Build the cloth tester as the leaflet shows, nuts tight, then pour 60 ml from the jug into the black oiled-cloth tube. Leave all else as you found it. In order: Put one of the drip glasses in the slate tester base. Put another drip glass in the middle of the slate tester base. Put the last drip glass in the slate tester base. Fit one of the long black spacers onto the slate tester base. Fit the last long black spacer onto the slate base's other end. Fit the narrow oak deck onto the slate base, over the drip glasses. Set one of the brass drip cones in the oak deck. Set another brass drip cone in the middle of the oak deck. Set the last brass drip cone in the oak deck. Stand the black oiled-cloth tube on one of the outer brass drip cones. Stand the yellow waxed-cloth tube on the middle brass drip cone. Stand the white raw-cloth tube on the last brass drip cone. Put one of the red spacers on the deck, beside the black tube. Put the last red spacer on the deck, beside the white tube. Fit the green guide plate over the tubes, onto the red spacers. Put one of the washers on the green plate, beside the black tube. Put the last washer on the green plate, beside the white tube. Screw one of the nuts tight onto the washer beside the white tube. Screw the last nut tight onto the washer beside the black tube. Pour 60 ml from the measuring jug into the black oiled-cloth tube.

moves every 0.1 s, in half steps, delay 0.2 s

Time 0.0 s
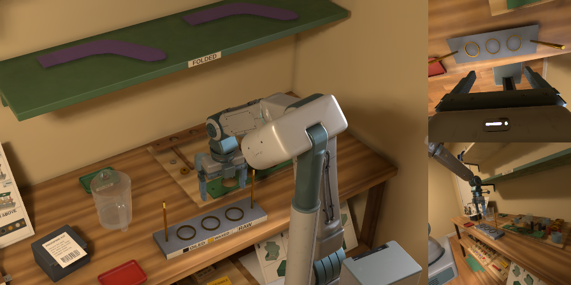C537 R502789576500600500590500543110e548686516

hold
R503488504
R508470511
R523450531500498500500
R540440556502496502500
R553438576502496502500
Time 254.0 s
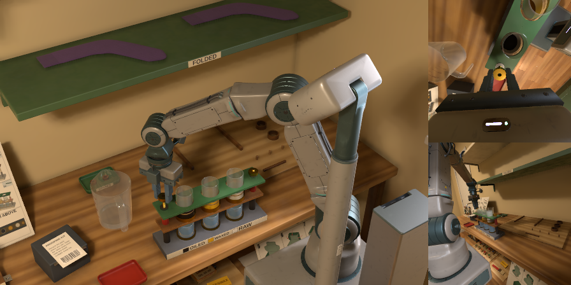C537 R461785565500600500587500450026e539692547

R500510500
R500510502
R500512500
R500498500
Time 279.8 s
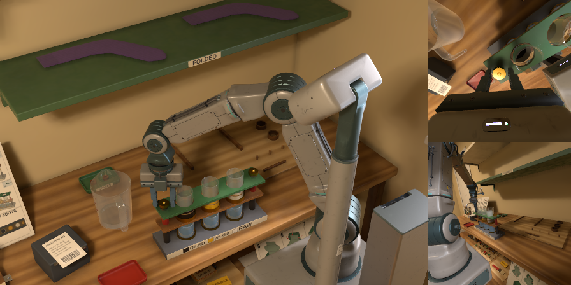C537 R461790565500600499598500518037e538693550

R500500500500382500500
R500500500500382500500
R500500500500382500500
R500500500500382500500
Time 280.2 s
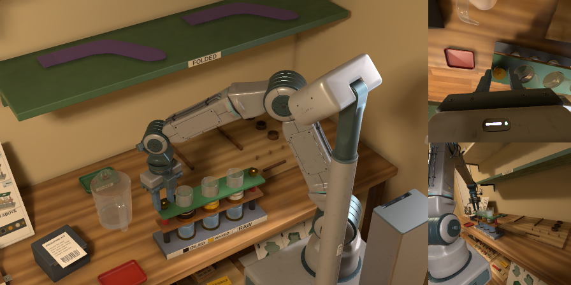C537 R461790565500600500554500584037e539693553

R500500500500382500500
R500500500500380500500
R500500500500380500500
R500500500500382500500
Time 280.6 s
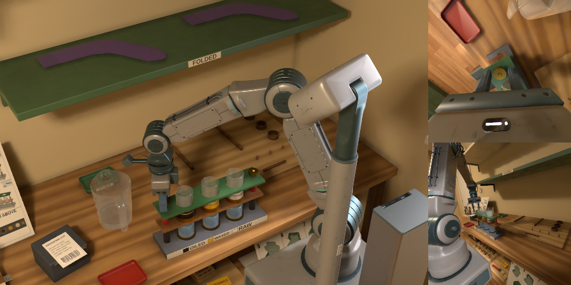C537 R461790565501600500475500597037e539693557

R500500500500382500500
R502500500500382500500e504502512
R500500500500382500500
R500498500500382500500
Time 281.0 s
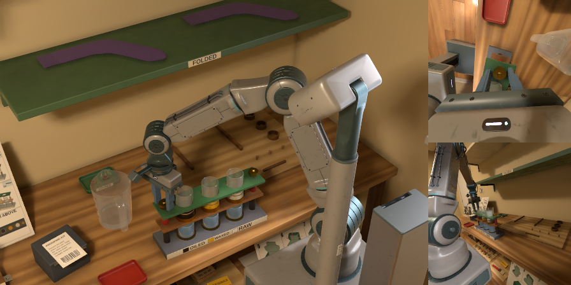C537 R461790565500600501418500557037e540694559

R500498500500382500500
R500500500500382500500
R500500500500384500500
R500500500500402500500
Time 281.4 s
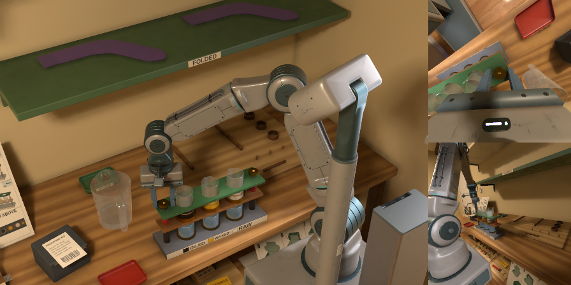C537 R461790565500600501405500469037e541695564

R502500500498426500500
R502500500500458500500
R500500500
R500500500500498500500
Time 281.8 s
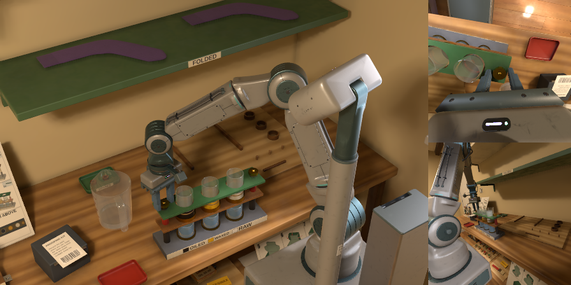C537 R461790565500600500433500426037e541695567

hold
hold
R500500500500526500487
R500500500500554500500
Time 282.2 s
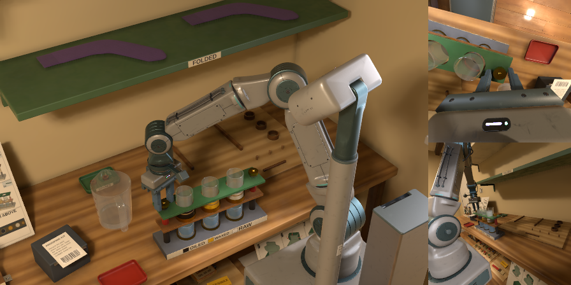C537 R461790565500600500435500424037e541696568

R500500500500584500500
R500500500500604500500
R500500500500616500497
R500500500500618500500
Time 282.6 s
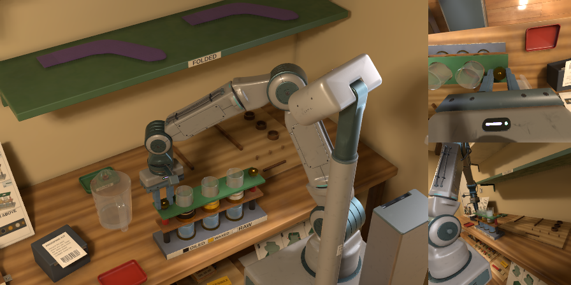C537 R461790565500600500406500466027e541695564

R500500500500618500500
R502500500500618500500
R502500500500618500500
R502500500500618498500
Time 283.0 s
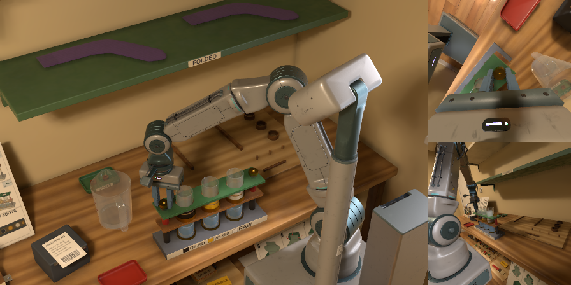C537 R461790565500600500411500545027e540694560

R502500500500618498500
R502500500500618498500
R502500500500618500500
R502500500500614500500
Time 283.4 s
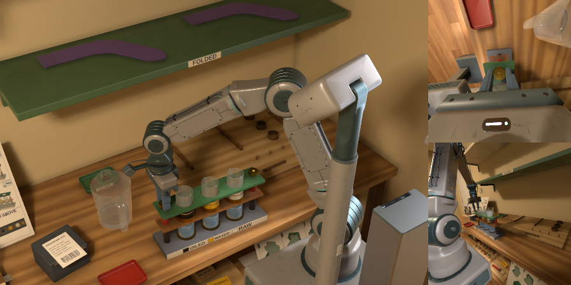C537 R461790565500600500472500596027e539694556

R502500500500588500500
R502500500500560500500
R502500500500544500500
R502500500500540500500
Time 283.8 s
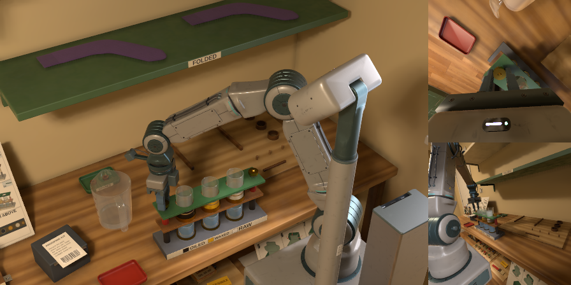C537 R461790565500600500530500596027e539693554

R502500500500538498500
R502500500500544500500
R502500500500570500500
R502500500500598500500
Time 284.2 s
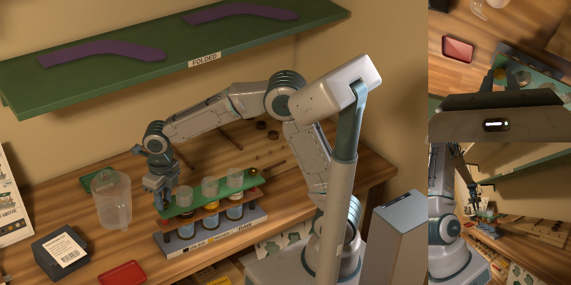C537 R461790565500600500559500581027e538693553

R502500500498614500500
R502500500498618500500
R502500500500618500500
R502500500500612500500
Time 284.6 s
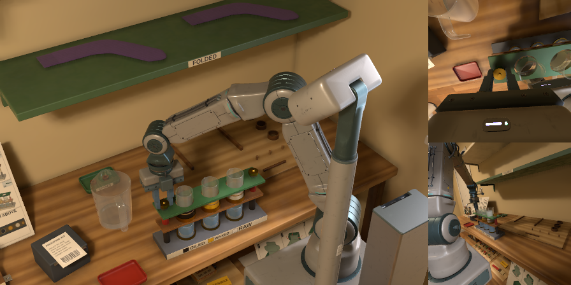C537 R461790565500600499598500521027e538693550

R502500500500588500500
R500500500500560500500
R500500500500544500500
R500500500500540500500
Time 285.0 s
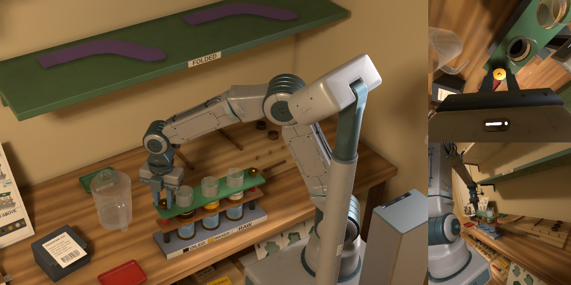C537 R461790565499600500593500464027e538693548

R500500500500538500500
R500500500500544500500
R500500500500570500500
R500500500500594500500
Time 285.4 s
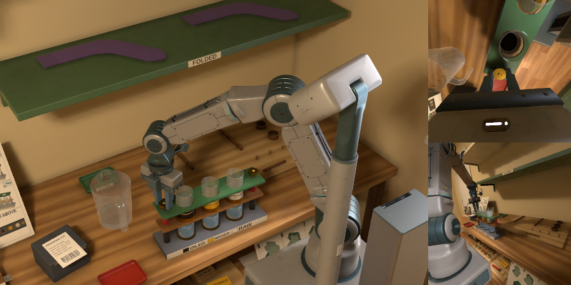C537 R461790565500600500577500436027e537693546

R500500500500592500500
R500500500500570500510
R500500500500518500500
R500500500500466500500
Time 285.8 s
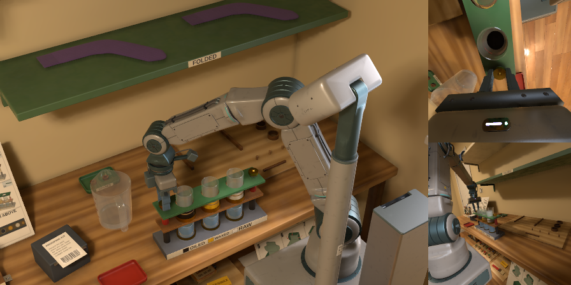C537 R461790565500600500534500406027e537693545

R500500500500420500500
R500500500500394500500
R500500500500382500500
R502500500500380500500
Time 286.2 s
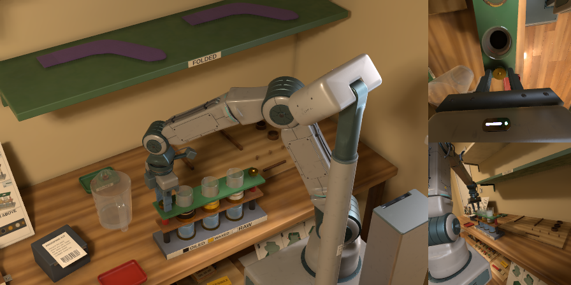C537 R461790565500600500567500425037e537693546

R502498500500382500500
R500498500500382500500
R500500500500380500500
R500502500500380498500
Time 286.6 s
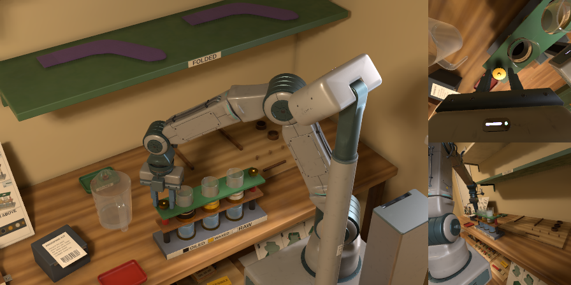C537 R461790565500600500600500498037e538693549

R502500502500380498500
R500500502500382500500
R500500502500382500500
R500500500500382500500
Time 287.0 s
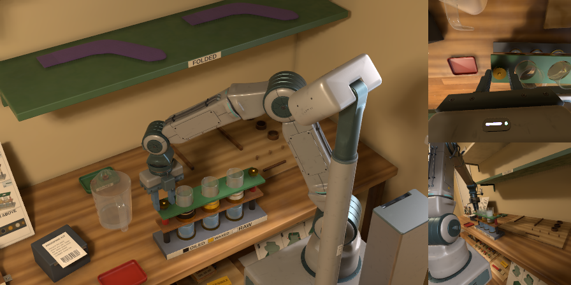C537 R461790565500600500569500572037e538693552

R500500500500380500500
R500500500500380500500
R500500500500380500500
R500500500500382500500e502500510
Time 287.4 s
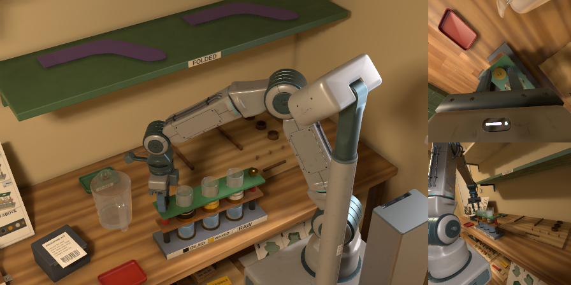C537 R461790565500600500493500600037e539693556

R500498500500382500500
R500498500500382500500
R500500500500380500500
R500500500500380500500
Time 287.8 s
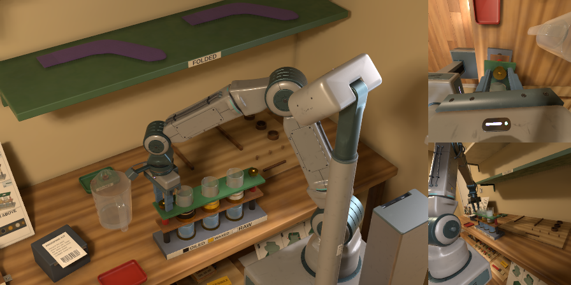C537 R461790565500600500423500563037e540694559

R500500500500380500500
R500500500500382500500
R500500500500382500500
R502500500500382500500
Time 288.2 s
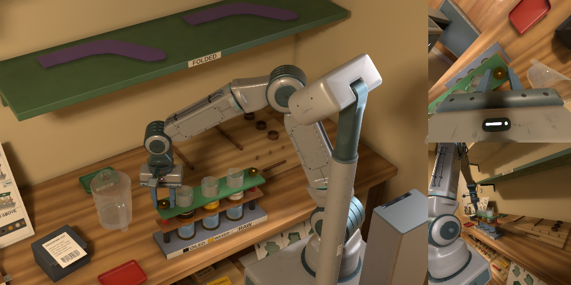C537 R461790565500600501400500496037e540694562

R502500500500380500500
R500500500500384500500
R500500500500402500500
R500498500500424500500
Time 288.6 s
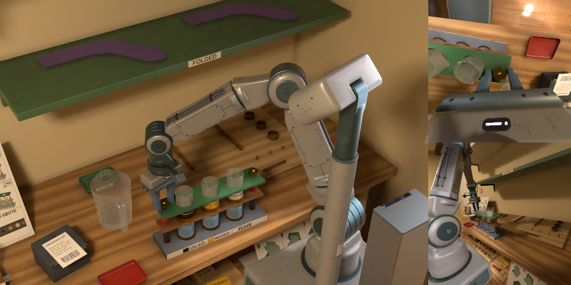C537 R461790565500600501435500424037e541695567

R500500500498456500500
R500500500
hold
hold
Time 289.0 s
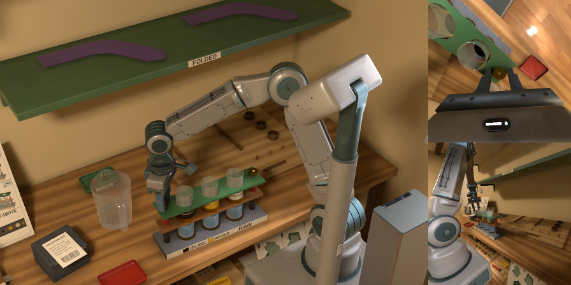C537 R461790565500600500475500403037e541697571

hold
R500500500500526500463
R500500500500554500500
R500500500500586500500
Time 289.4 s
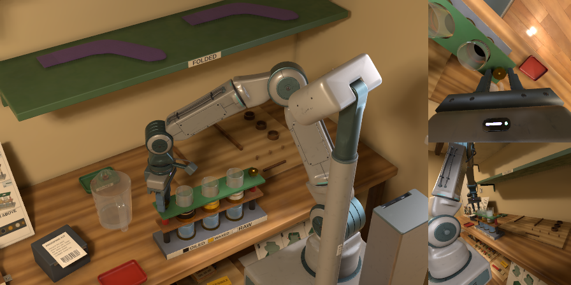C537 R461790565500600500474500403034e541697571

R500500500500606500500
R500500500502616500500
R500500500500618498500
R500500500500618498500
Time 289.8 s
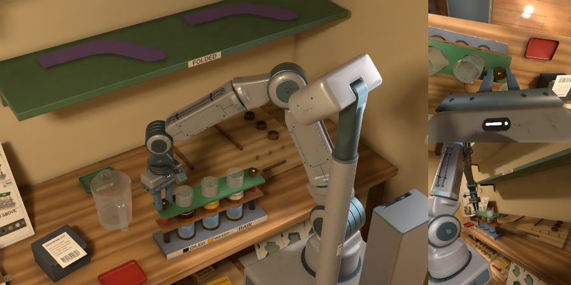C537 R461790565499600500423500436027e541695567

R500500500500620500500
R500500500502620500500
R502500500500620500500
R502500500500618500500
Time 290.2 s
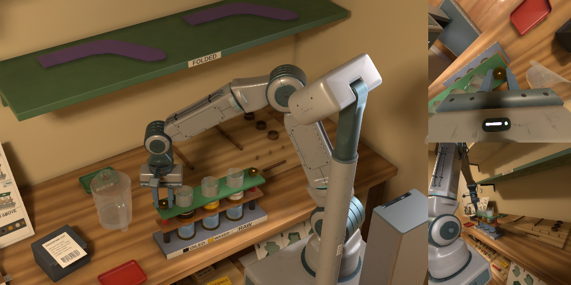C537 R461790565500600500401500513027e540694562

R502500500500618498500
R502500500500618498500
R502500500500620500500
R502500500500620500500
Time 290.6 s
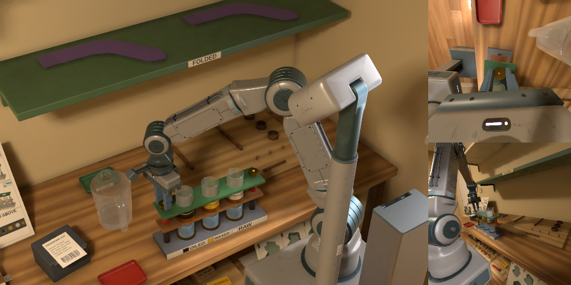C537 R461790565500600500451500587026e539694557

R502500500500620500500
R502498500500620500500
R502498500498618500500
R502498500498618500500
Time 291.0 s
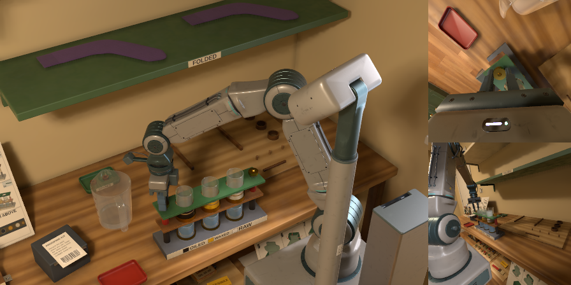C537 R461790565500600500521500598026e539693554

R502498500500618500500
R502498500500620500500
R502498500500620500500
R502498500500620500500
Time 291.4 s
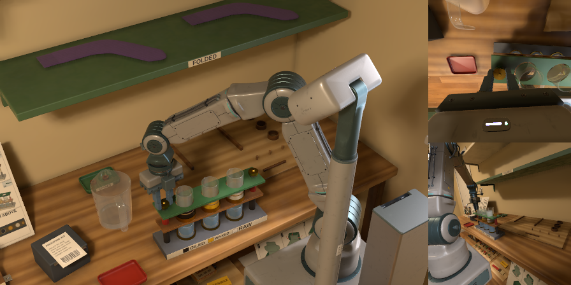C537 R461790565500600500586500551026e538693551

R502498500500620500500
R502498500500620500500
R500500500500482500500
hold
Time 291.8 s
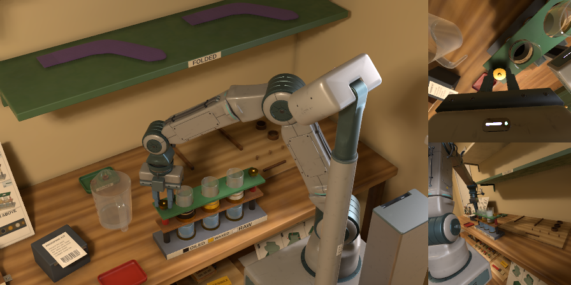C537 R461790565500600500596500473027e538693548

hold
hold
hold
R502500500500522500500
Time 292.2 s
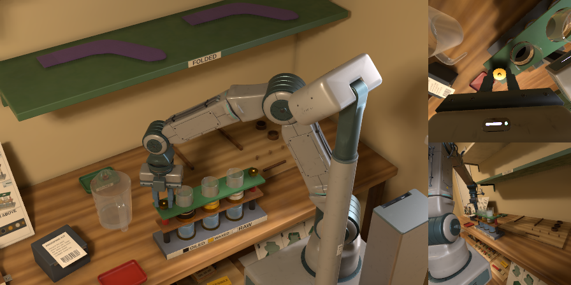C537 R461790565500600500600500490027e538693549

R502500500500548500500
R500500500500576500500
R500500502500594500500
R500500502500590500500
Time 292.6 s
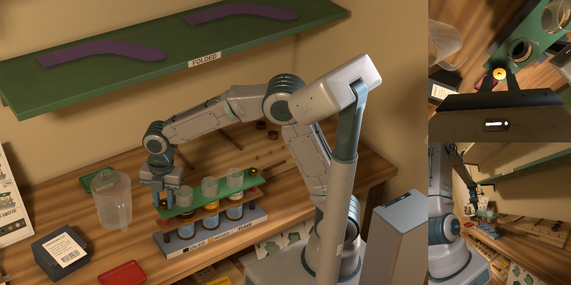C537 R461790565500600500596500471028e538693548

R500500500500572500500
R500500500500542500500
hold
hold
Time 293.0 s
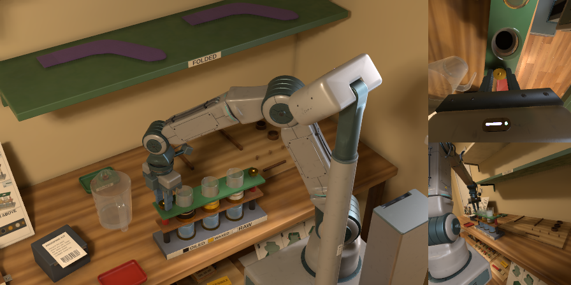C537 R461790565500600500565500424027e537693546

hold
R500500500500500500511
hold
hold
hold
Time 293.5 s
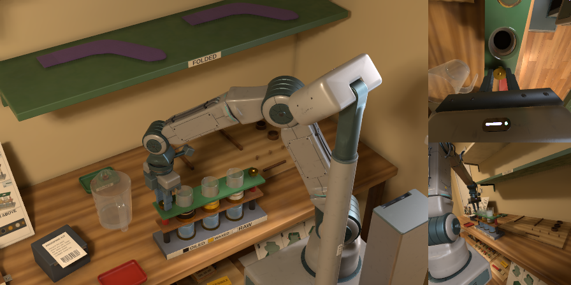C537 R461790565500600500563500423028e537693546

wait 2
R500480500
R500462500502496500500
R494450501504486497500
R488452500507476493500
